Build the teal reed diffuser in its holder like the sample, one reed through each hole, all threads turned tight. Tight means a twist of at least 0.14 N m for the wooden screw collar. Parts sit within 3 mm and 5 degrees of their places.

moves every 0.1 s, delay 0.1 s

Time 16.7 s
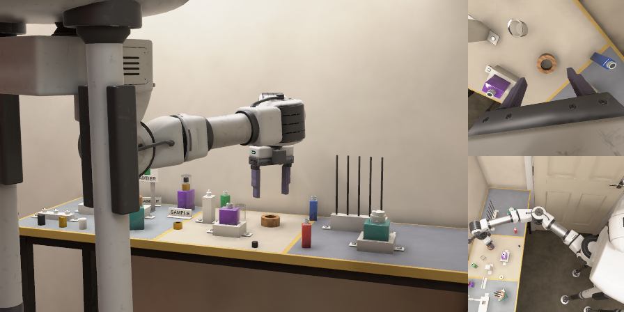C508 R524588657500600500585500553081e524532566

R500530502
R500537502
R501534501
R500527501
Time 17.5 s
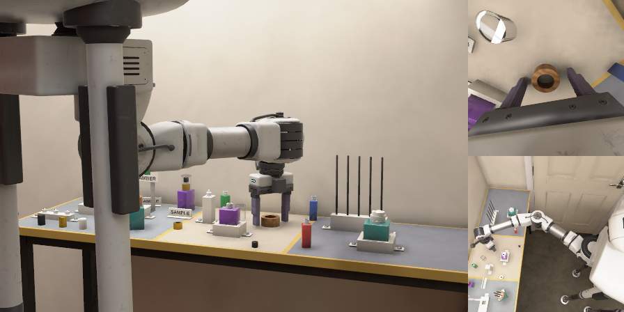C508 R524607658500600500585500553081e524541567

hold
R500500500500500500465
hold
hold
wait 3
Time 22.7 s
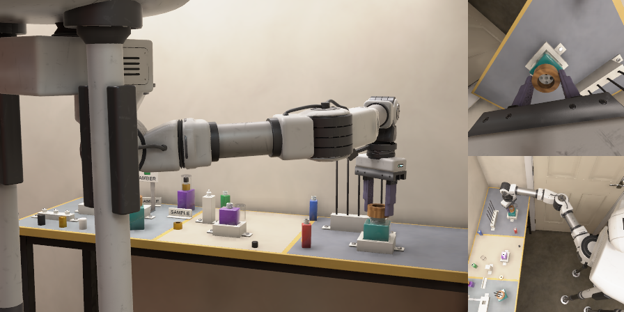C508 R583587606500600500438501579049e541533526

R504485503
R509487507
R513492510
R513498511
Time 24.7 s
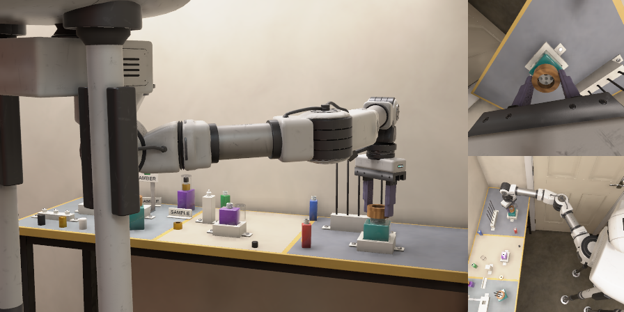C508 R583588606500600500438500579049e541534526

hold
hold
hold
R501501500500523500500
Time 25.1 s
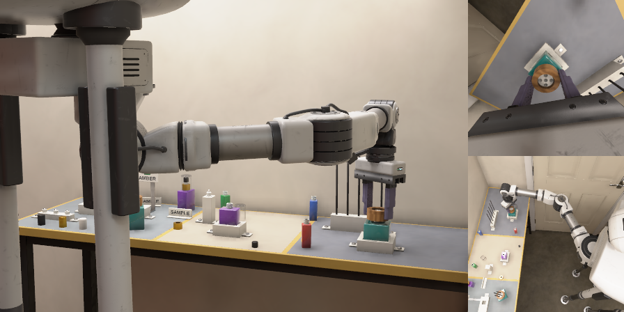C508 R583590606500600500438501579049e541535526

R501501500500546500500
R500501500500556500500
R500501500500557500500
R500501500500557500500
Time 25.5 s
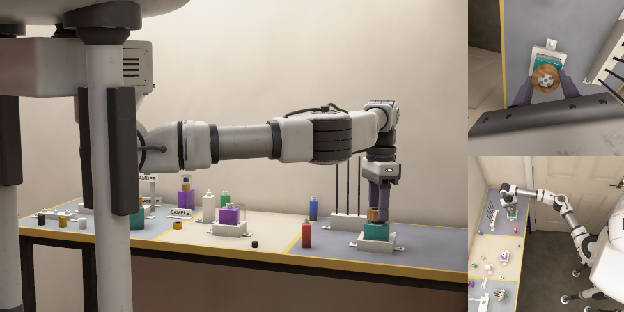C508 R583590606500600499496501600049e541535526

R501501500500557500500
R501501500500557499500
R501501500500557499500e500504498
R501501500500557499500
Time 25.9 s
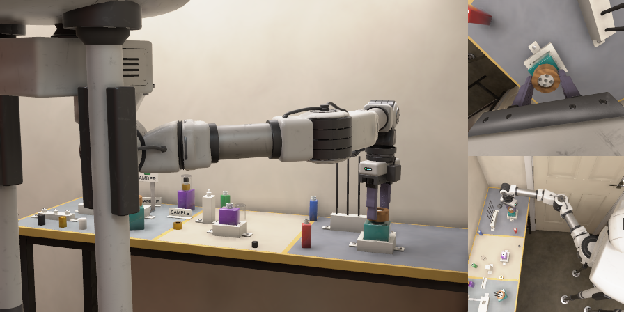C508 R583590606500600499571500570049e541534526

R501501500500557499500
R501501500500557499500
R501501500500558499500
R501501500500558499500
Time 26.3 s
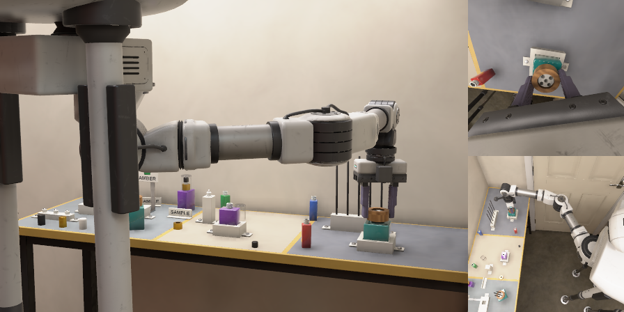C508 R583590606500600500599500484049e541535526

R501501500500557499500
R501501500500557499500
R501501500499557499500
R501501500499557499500
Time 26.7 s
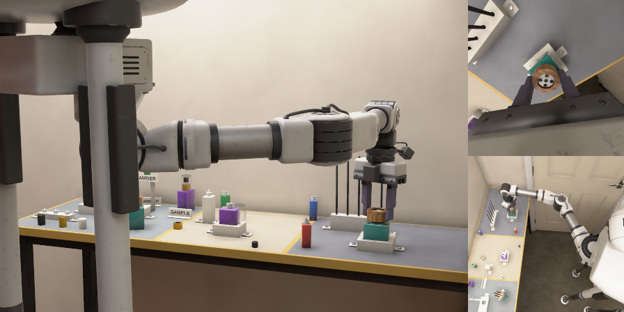C508 R583590606500600500563501423049e541535526

R501501500499557499500
R501501500500557499500
R501501500499557499500
R501501500499557500500
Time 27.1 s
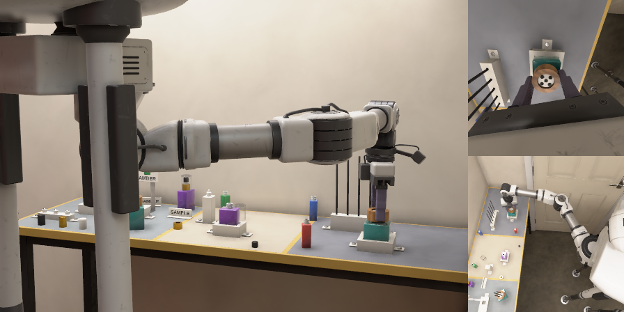C508 R583590606500600500486500401049e541535526

R501501500500557500500
R501501499500557500500e500504498
R501501499500557500500
R500501500499557500500
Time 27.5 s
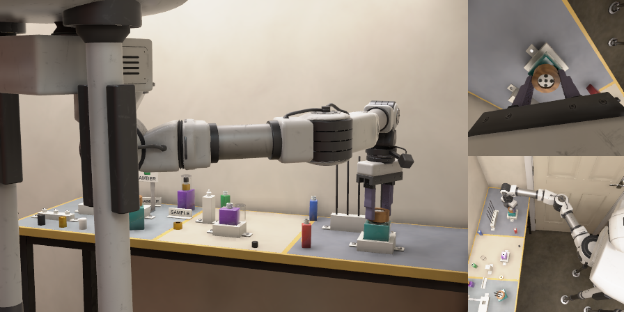C508 R583590606500600501417500444049e541535526

R500501500499553500500
R500501500499534500500
hold
R500501500500502500500
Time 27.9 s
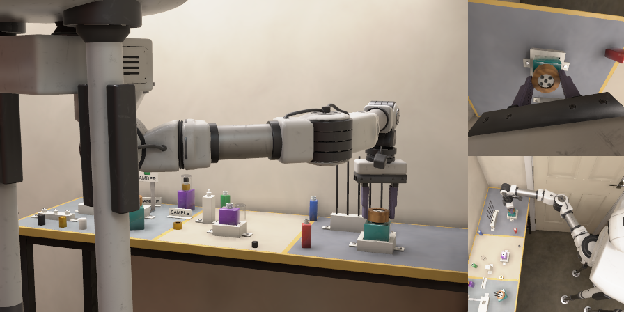C508 R583590606500600500400500501049e541535526

hold
hold
R500501500499500500510
R500501500499500500508
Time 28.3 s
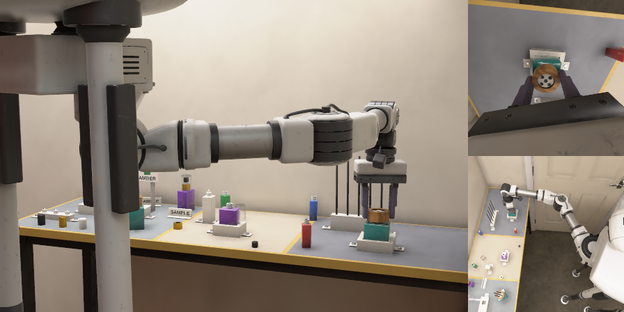C508 R583590606500600500400500502049e541535526

hold
hold
hold
hold
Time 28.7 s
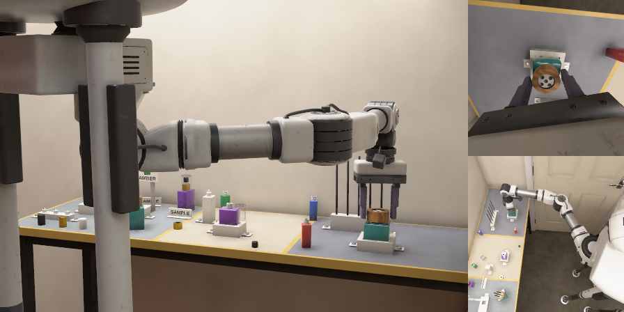C508 R583591606500600500400500502057e541535526

R500500500500496500500
R500500500500477500500
R500500500500456500500
R500500500500446500500
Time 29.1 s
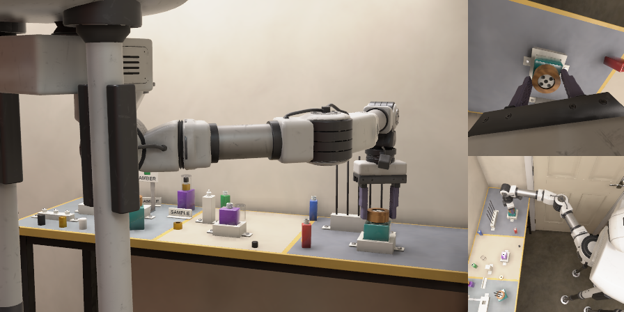C508 R583591606500600499402500479057e541535526

R500500500500444500500
R500500500500443501500
R500500500500442501500
R500500500500443500500
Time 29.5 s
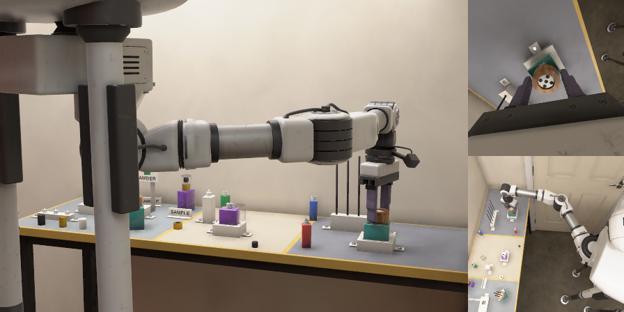C508 R583591606500600500448500414057e541535526

R500500500500443500500
R500500500500443500500
R500500500500443500500
R500500500501443500500
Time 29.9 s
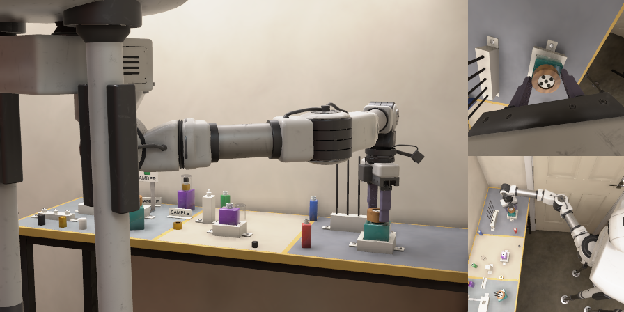C508 R583591606500600499528499404057e541535526

R500499500500443500500
R500500500500443500500
R500500500500443500500
R500500500500443501500e500504501
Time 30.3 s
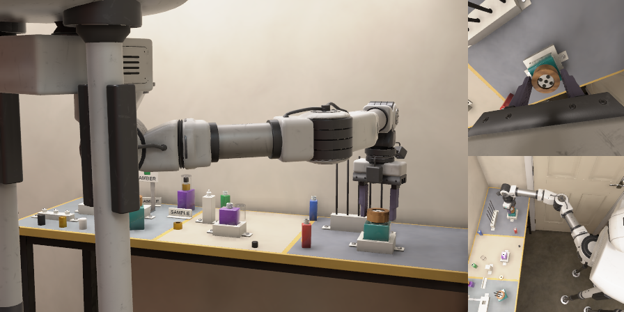C508 R583591606501600500590499456057e541535526

R500500500500443501500
R500501500500443500500
R500500500500443500500
R500499500500443500500
